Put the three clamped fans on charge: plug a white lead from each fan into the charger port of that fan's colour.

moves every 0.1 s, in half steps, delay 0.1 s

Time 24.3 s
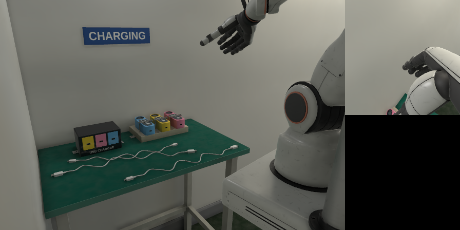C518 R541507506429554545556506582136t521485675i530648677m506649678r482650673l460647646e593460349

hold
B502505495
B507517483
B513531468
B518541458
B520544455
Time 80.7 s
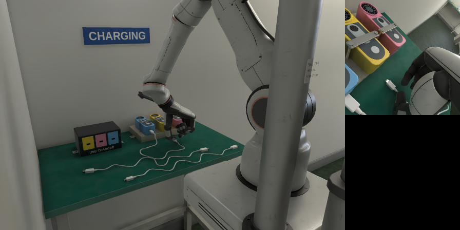C518 R504609498500600497574502567005t524548655i525586657m509561606r486557594l470556585e528467422

R498506498502518500500
R498508500502524498500
R498508500500524498500
R498506500500522500500
R500506500502518500500
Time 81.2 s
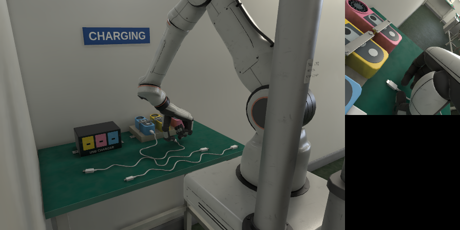C518 R503611498500600498586501551005t524548655i525586657m509561606r486557594l470556585e524472425

R500512498500510500500
R500514498
R502512498
R502508500t500503500i501497500
R502504500t500505500i501494500
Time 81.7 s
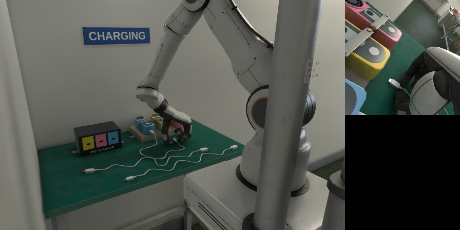C518 R503614498500600498588501547004t525548655i525585656m509561606r486557594l470556585e522474427

hold
Rt500504500i500496501
Rt500503500i500496501
Rt500503500i500496501
Rt500504499i500495500
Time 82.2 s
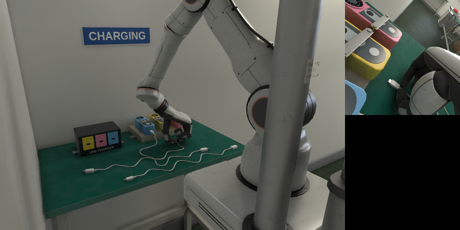C518 R503614498500600498588501547000t525555655i526578656m509561606r486557594l470556585e522474428

R500504498500500500500t500504499
Rt500499500i501496500
Rt500501499i500498499
Rt500504498i500497498m500500497r500500498l500500498
Ri500497499m500500496r500500497l500500497
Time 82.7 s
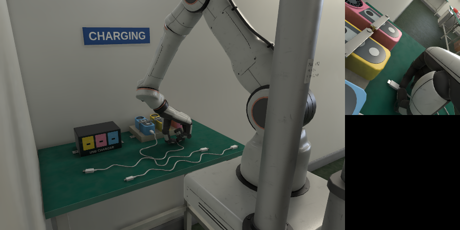C518 R503615498500600499589501547000t524556654i526576656m509561605r486557593l470556584e522474428

Rr500500496l500500497
Rm500500497
R503502496r500501498l501500498
R503498496
R500482498500500502500
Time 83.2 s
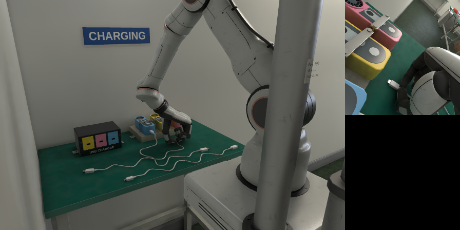C518 R503614498500600499588501547000t524556654i526576656m509562600r486558589l470556580e522474427

R500462500501500504500
R496448501504496511500i501496498m500500499
R491450504507494519500t501505498m500501498r499500498l500501499
R491466506506494521500i501495498m500500496r499501497l500501497
R493482505505496517500t501506497i501495497m500500496r500501496
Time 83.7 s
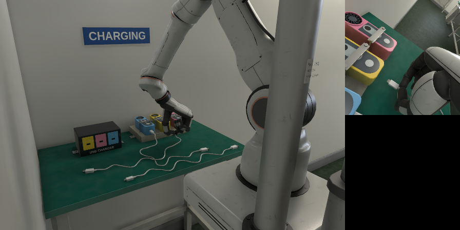C518 R500604499488599502586509550000t524557655i527575657m509562598r486558587l470557579e530466421

R495492503504496513500t501507497i501494497m500500496r500501496l501501497
R496494501504496511500m500500496r500501496l501501497
Rm500500496r500501496l500501497
Rm500501496l500501497
Ri501493496r499502498l500501498
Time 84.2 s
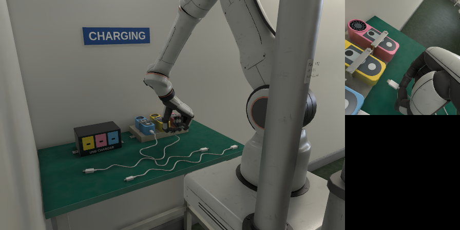C518 R498603500480598504584514552000t524557655i527575657m510562591r486559581l469558574e532464418

Rm500502498r499502498
R502500500
R501500506504494501500
R498498510508488499500
R498498510510486500500
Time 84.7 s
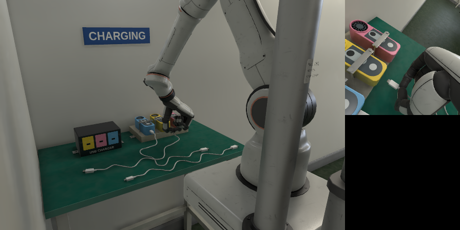C518 R498603501480598506582513556000t524557655i526575657m510564589r485561580l469559573e533464418

R498498510508486501500t501508496i501492496
R498498510506492501500t502509495i502491495
R496498511t502510495
R494498509t502511495i502490494
R497500508
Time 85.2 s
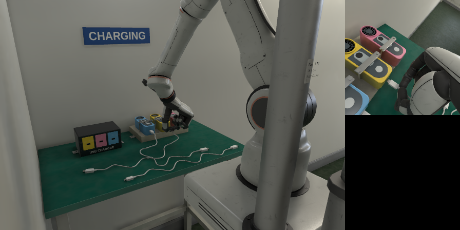C518 R497603504480597509578511562000t524557655i527575657m510564589r485561580l469559573e532464419

R497498508t502511494i502489494
R495496507t502513493i503488493
R492494511t502514493i503486492
R490494512t502515492i502485491
R488492512
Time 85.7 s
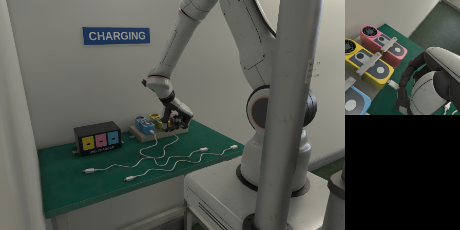C518 R497604505480598509579511561000t524558655i530576658m510564589r485561580l469559573e532465420

hold
Rt502515492
hold
R488492510
R491492503
R497492495
R503492486
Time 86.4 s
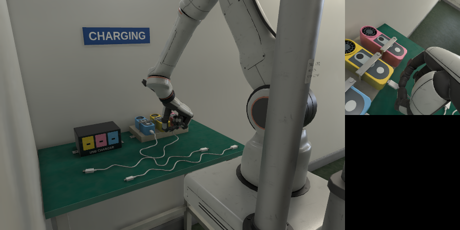C518 R497603505480597509579511561000t525558655i530576658m510564589r485561580l469559573e532464419

R508494479
R512496478
R511498482t502514492i499486491l500500499
R508498489t501509495i498490494m500500499r500501499
Rt501507496i498492495
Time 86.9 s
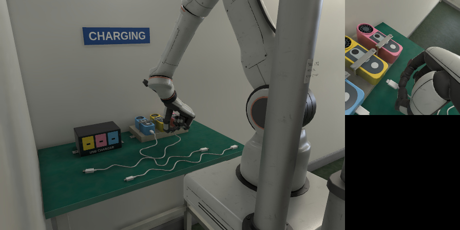C518 R499603500479597510578511562000t523558655i528575658m510564589r485561579l468559572e534462416

hold
R502500498
hold
hold
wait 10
R499498504497502504500
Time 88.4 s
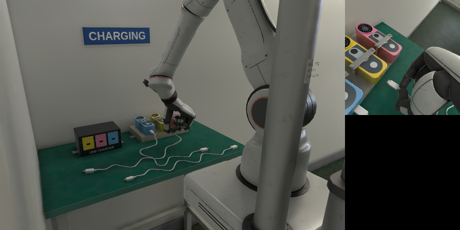C518 R499603500480597509578511562000t522557655i526575657m510564588r486562579l468559572e534462416

R498500510495502507500
R498500512492502509500
R496498511495504507500t503508496
R496496511497502506500
R496498511t503509496i502491495
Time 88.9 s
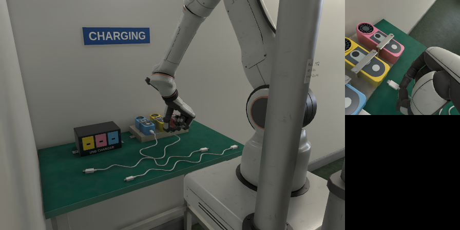C518 R497603503474596505579518559000t522557655i526575657m510564588r486562579l468559572e535463418

R496498509
R497498506
R495498505
R495496507t504511495i502489494
R492496511t504512494i502488493
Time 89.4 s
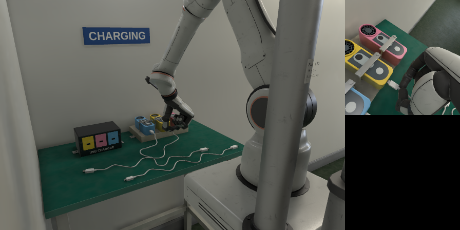C518 R496603505474596505579519559000t522557655i527575657m510564588r486562579l468559572e534464419

R490494512t504514493i502487492
Rt505515492i503485491
Rt505516491
hold
hold
R490494512
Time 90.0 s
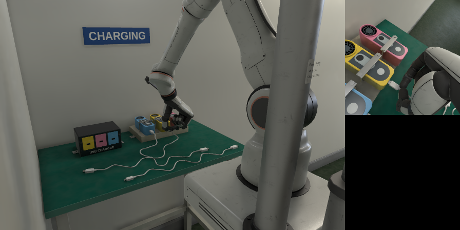C518 R496603505474596505579519559000t521558655i526575657m510564588r486562579l468559572e534464420

R487494516
R487492516
R485490518
hold
hold
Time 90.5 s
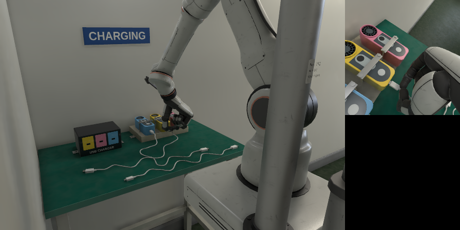C518 R496603506474596504579519558000t520558655i526575657m510564588r486562579l468559572e533464421

hold
R484490519
R482490521
R480490521
R482492519502498500500
hold
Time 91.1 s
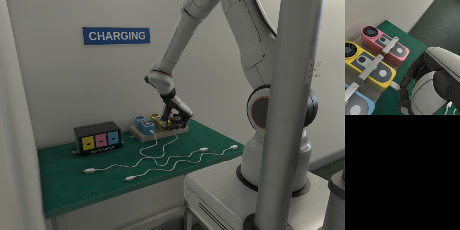C518 R495603506474596505579519558000t520558655i526575658m510564588r486562579l468559572e533465421

hold
R482492521
R482492523
R485492518
R488492510m500500501l500500501
R491492506t505509494i502491493m499500503r500499502l501499502
R493492503t504497498i500503497m499498510r500497508l501498504
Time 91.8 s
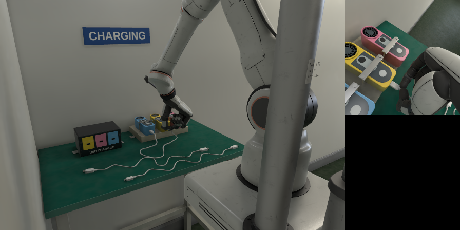C518 R495602506474596505579519558000t521558655i526576658m509564589r486561580l468559573e533464420

Rt504489500i499511499m499499510r500495510l502497510
Rt503487501i499512500m500499506r500497510l501498506
Ri499510501m500500503r500499507
Rt500497500i499508501m500500503r500500503l500500502
Ri500501500m500500503r500500502l501499503
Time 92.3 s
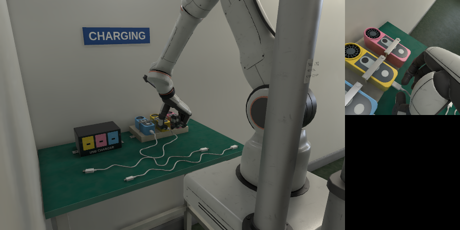C518 R494602507474596505579518559009t525545655i525590657m509562600r486557593l469556581e533464420

Ri500498500m500500503l501500502
Rm500500503l501500502
Rm500500503l500500502
R500484488502498498500
R495460471509494497500m500500502
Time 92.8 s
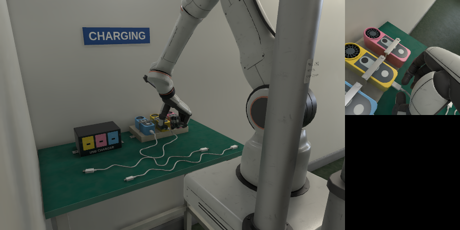C518 R494601506474596505578518560008t524546655i525588657m509562604r486557594l469555584e534463419

R480452452517488497500
R464466443523482494500
R450484438527478495500i500498499
R444494437527476495500t500503499i500496499m500500498r500501498l501500498
R441500434525474496500t500501499i500499499m499500500r500501500l501500500
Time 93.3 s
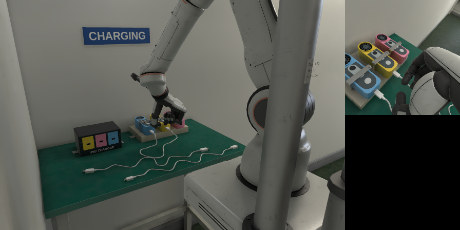C518 R484593492476595522567500574006t525546654i525587656m509562605r486557593l470555584e534458405

R433502431523470498500t500503499i500497499m500500498r500500498l501500499
R430502428518468499500t500500501i500500501m500500501r500500501l500500501
R428500426514466501500i500500501
R430500426508464499500
R432502429503462496500
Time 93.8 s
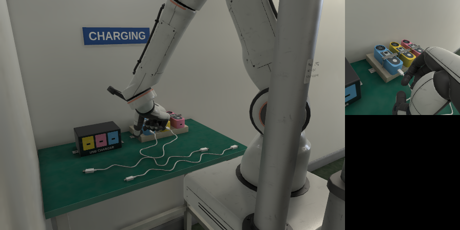C518 R465593473470591530543485589005t525548655i525586657m509562605r486557594l470555584e529458398

R431502433499462494500
R436504440494464489500
R439506444490466486500
R444508449489468484500
R447510454487468481500
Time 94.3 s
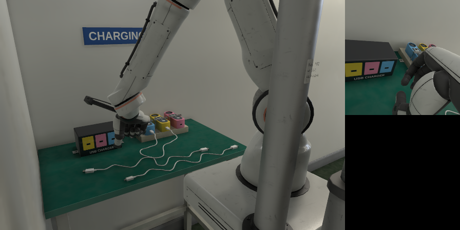C518 R447595455474595517510486598005t525548655i525586657m509562605r486557594l470555585e527459394

R451508458487470479500
R454512461488472475500
R456518462487476473500
R458528464488478475500
R463536469491480480500
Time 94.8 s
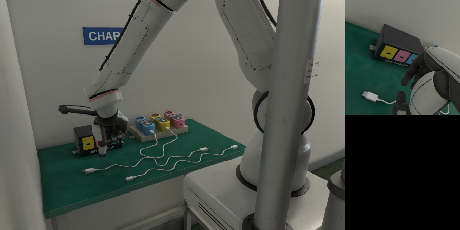C518 R435600444495600502484497599005t525548655i525586657m509562605r486557594l470555585e518463394

R477540480494486487500
R488540488495492493500
R497528495
R500512498
hold
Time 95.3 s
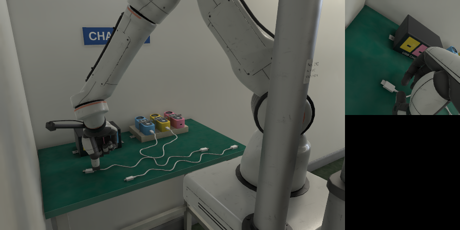C518 R432609440502600499477501597005t525548655i525586657m509562605r486557594l470555585e511468395

R504498501500500500500
hold
R502498500
R500504498
R498516498500502500500
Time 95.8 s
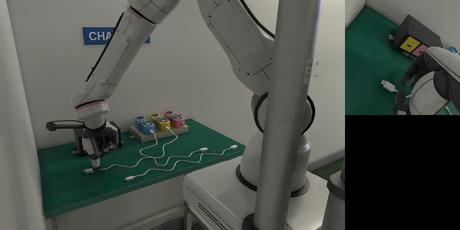C518 R432609440502600499477501597005t525548655i525586657m509562605r486557594l470555585e511468395

R498524498
R500522498
R502516498
R502510500
R502506500t500505500i500495500
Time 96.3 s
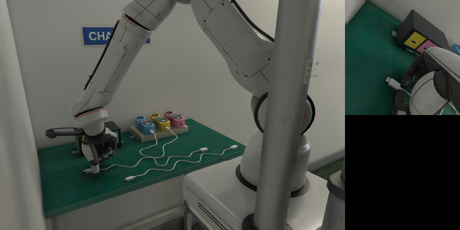C518 R431614440502600499478501597005t525548655i525586656m509562605r486557594l470555585e507471395

hold
hold
R504506499500500500500t500503500i500496501
Rt500503500
Rt500503500i500496501
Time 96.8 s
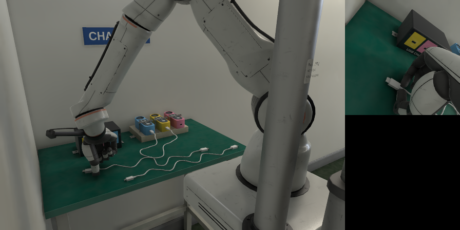C518 R431615440501600499478501598000t525554655i526580656m509562605r486557594l470555585e507471395

Rt500504500i500496501
Rt500504500
Rt500504500i500496501
Rt500498500
Rt500503498i500498499
R505506497t501505498i501497499m500500498r500500498l501500498
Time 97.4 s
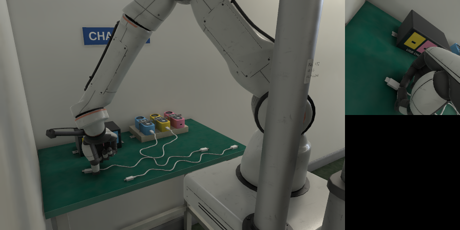C518 R431614440501600499478501598000t524556655i526577656m509561605r486557594l470555585e507471395

Rm500500497r500500497l501501497
Rm500500496r500500496
Rt500504498i500497499l500501498
R504492499500502500500m500500498
R504472499500504502500
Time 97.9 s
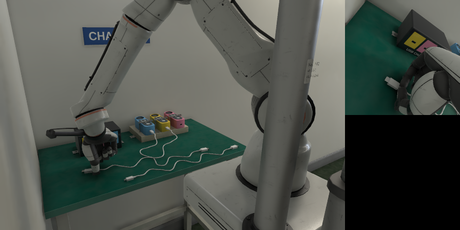C518 R431614440501600499478501598000t525557655i527577656m509562601r486557590l470556581e507470395

R502450502499510506500r500501499l500500499
R501438504498520512500m500500499r500501498
R501442506499526518500m500500498r500501498l501500498
R503456507500530520500
R503468507501532518500
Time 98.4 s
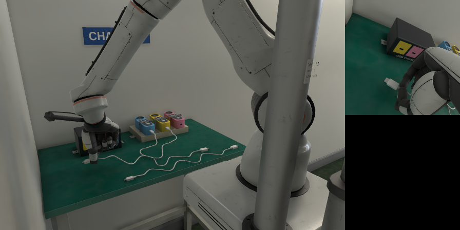C518 R431602441490600499494500600000t524558654i526577656m509562599r486558588l470557579e515464393

R501474506501532518500
R501476506503532519500
R501480506503532517500m500500501l500500501
R499484506502532513500r499500501
R499486506500534510500
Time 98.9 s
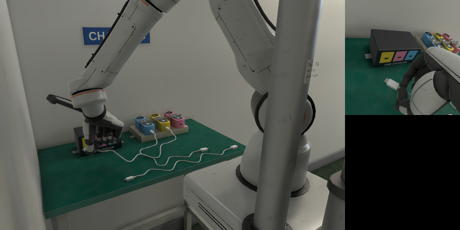C518 R430595443474596506525501597000t524558654i526577656m509562599r486558587l470557579e516464392

R499490506501536506500
R497492508497536504500
R495496507494536501500
R496498509492536499500
R496504509489536496500
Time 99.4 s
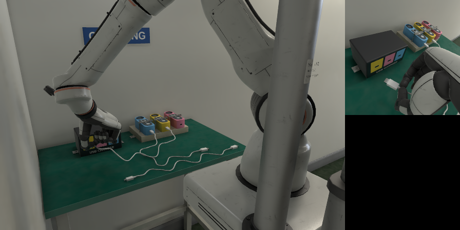C518 R428593445473595513556505583000t524558654i526577656m509562599r485558588l469557580e510468393

R496506511485534495500
R493512515485532495500
R491516519484530497500
R490522523486526499500
R489528525490522500500
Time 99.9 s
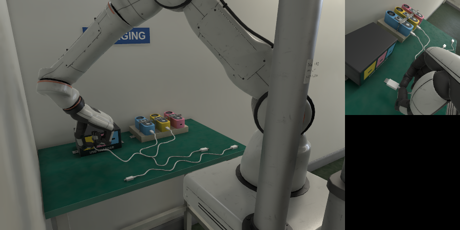C518 R426597449480598507579512560000t524558654i526577656m509562599r485558588l469557580e500477399

R489528525492514501500
R490524521496506501500
R496514513
R499506504
hold
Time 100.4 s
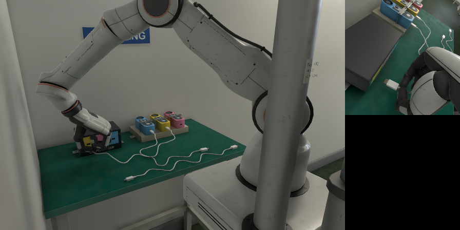C518 R424603454481598504584515552000t524558654i526577656m509562599r485558588l469557580e496483404

Rm500500499r500500499l501500499
Rm500500498r500500498
R502496500502500500500l501500498
R502498500504500503500r500501498
R502498498507500505500m500501499
R502498498510498510500
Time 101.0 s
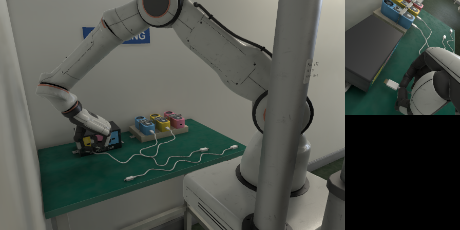C518 R424603454479598506584515552000t524558654i526577656m509562597r486558586l470557578e496482403

R502498498514498513500
R504498499516498513500
R504498501516498513500
R504496501514498511500
R504498501511498508500
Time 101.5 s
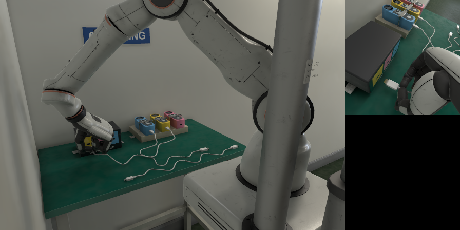C518 R423603455468593518581517556000t524558654i526577656m509563596r486559586l470557578e500478399

R502498500507498505500
R502498500504500503500
R502498498
hold
hold
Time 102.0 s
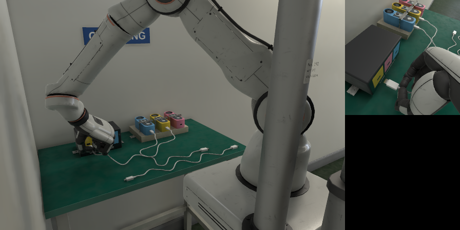C518 R423603455465591522580517557000t524558654i526577656m509563596r486559586l470557578e500477398

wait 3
R502498500
hold
R504498501
hold
hold
R499498504
R497498508502500500500
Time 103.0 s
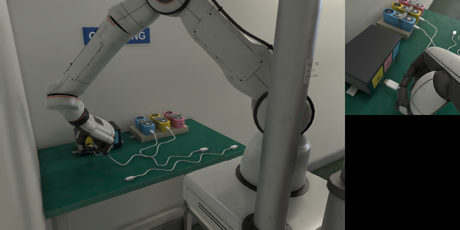C518 R423603456465591522580517557000t524558654i526577656m509563596r486559586l470557578e500477399

R494498509
R494498509
R496498511
R496498511
R496498509
